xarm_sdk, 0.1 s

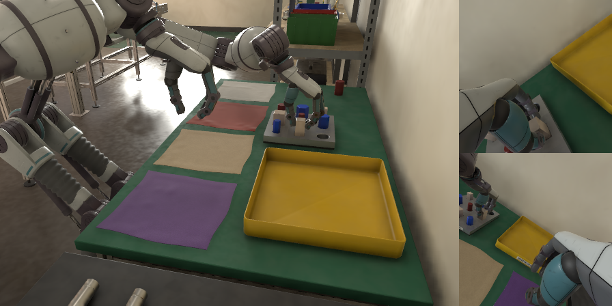R 578 -299 1012, 0 1 -100, 100 0 0, 33, tips 21 32 153, 30 84 154, 6 85 155. L 820 11 870, -3 2 -100, -100 5 3, 23, tips 21 -36 154, 30 -80 154, 6 -79 154. Base. Camera 840 -1034 1303, -20 86 -47, 97 23 0
right.set_servo_cartesian([577.8, -299.0, 1011.7, -179.8, -0.4, 90.1])
right.set_gripper_position(233)
right.move_thumb(21.2, 31.7, 153.3)
right.move_index(30.3, 84.5, 154.5)
right.move_middle(5.8, 84.8, 154.5)
left.set_servo_cartesian([819.7, 10.7, 870.4, 178.4, 1.0, -92.8])
left.set_gripper_position(166)
left.move_thumb(21.5, -35.6, 153.6)
left.move_index(29.7, -79.7, 154.0)
left.move_middle(5.6, -78.7, 154.2)
base.move(0.0, 0.0, 0.0)

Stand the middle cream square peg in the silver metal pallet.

right.set_gripper_position(232)
right.move_thumb(21.0, 31.8, 153.3)
right.move_index(30.2, 85.2, 154.4)
right.move_middle(5.8, 85.3, 154.5)
left.set_servo_cartesian([819.7, 10.8, 865.2, 178.4, 1.0, -92.8])
left.set_gripper_position(59)
left.move_thumb(21.5, -47.7, 150.5)
left.move_index(29.6, -74.4, 153.0)
left.move_middle(6.0, -73.2, 152.5)
